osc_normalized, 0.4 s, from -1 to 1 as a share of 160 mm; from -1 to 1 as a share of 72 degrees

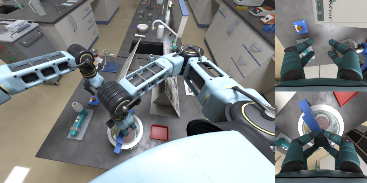R 268 -44 1099, 0 0 -100, -96 -28 0, 8, tips 20 -12 128, 19 13 129, -19 10 128, -19 -11 129. L 489 5 1096, 0 0 -100, -71 -71 0, 38, tips 18 27 131, 19 -27 131, -19 -27 131, -19 27 131. Base. Camera 118 -33 1543, 52 -26 -82, -45 -89 0

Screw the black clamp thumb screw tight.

[0.001, -0.002, -0.066, 0.001, -0.002, -0.068, 1.00, 0.000, 0.000, 0.000, 0.000, 0.000, 0.000, 0.000, 0.000, 0.000, 0.000, 0.000, 0.000, -0.002, 0.000, 0.001, 0.000, 0.000, 0.000, 0.33, 0.000, 0.000, 0.000, 0.000, 0.000, 0.000, 0.000, 0.000, 0.000, 0.000, 0.000, 0.000, 0.000, 0.000, 0.000]
